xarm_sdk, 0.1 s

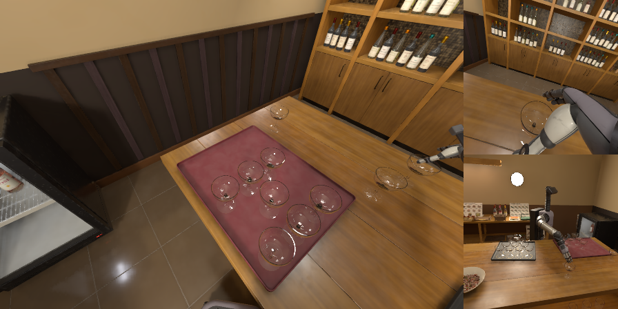R 600 -573 1081, 45 28 -85, 53 -85 0, 81, tips 12 -18 99, 17 96 101, 3 98 101, -11 99 97. Base. Camera 130 7 1499, 68 9 -72, 13 -99 0
arm.set_servo_cartesian([600.3, -573.1, 1080.9, -179.9, -32.2, 31.7])
arm.set_gripper_position(850)
arm.move_thumb(12.2, -18.0, 99.1)
arm.move_index(17.4, 96.1, 101.1)
arm.move_middle(2.9, 98.0, 100.6)
arm.move_ring(-10.8, 98.5, 97.1)
base.move(0.0, 0.0, 0.0)

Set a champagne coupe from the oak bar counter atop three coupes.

arm.set_servo_cartesian([609.6, -587.9, 1076.4, -180.2, -37.8, 19.9])
arm.move_thumb(12.0, -18.1, 98.9)
arm.move_index(17.8, 99.1, 98.6)
arm.move_middle(2.9, 98.6, 100.2)
arm.move_ring(-10.7, 98.5, 97.1)
base.move(0.0, 0.1, 0.0)
